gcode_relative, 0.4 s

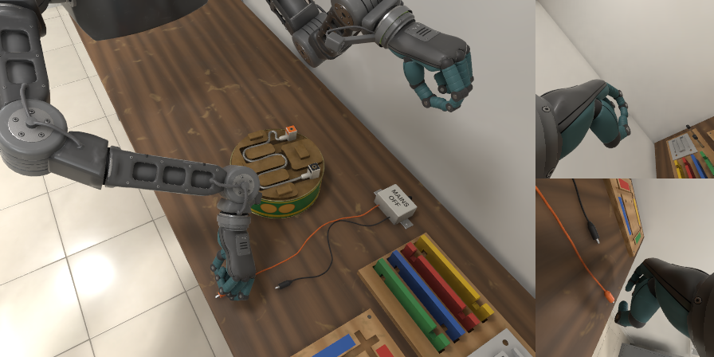R 605 -187 39, -4 -59 -80, 100 -7 -1, 12, tips 17 28 107, 17 66 108, 7 43 74, -10 40 66. L 723 167 425, 64 9 -76, -77 1 -64, 0, tips 17 -41 104, 22 -51 106, 6 -44 66, -10 -42 59. Base. Camera 908 -322 826, -48 38 -79, 60 80 3

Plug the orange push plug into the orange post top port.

T1 G91 G1 X0.4 Y-0.8 Z-30.0 A0.0 B0.0 C0.0 S11.9
T2 G91 G1 X0.0 Y0.0 Z0.0 A0.0 B0.0 C0.0 S0.5
T2 M100 (thumb) -1.6 8.8 6.8
T2 M100 (index) -1.1 -8.1 6.8
T2 M100 (middle) 0.0 -0.6 -4.7
T2 M100 (ring) 0.1 -0.8 -2.9
